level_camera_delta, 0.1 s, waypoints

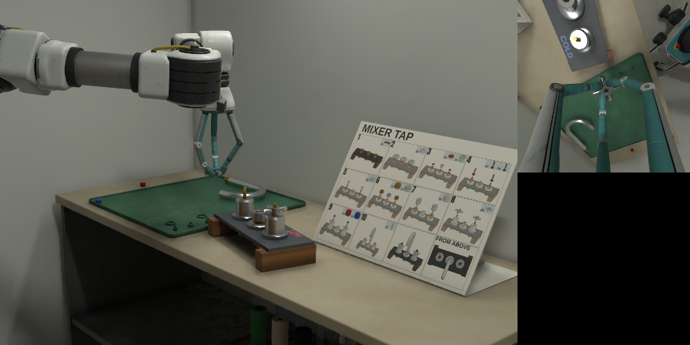R -97 430 1786, 0 100 0, -95 0 32, 13, tips 0 -10 196, 14 5 198, -14 5 198. Base. Camera 571, 0 24 97, 100 -1 0

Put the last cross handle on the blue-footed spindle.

R563482447500501500487t500506498i478494492m521495492 B500500500
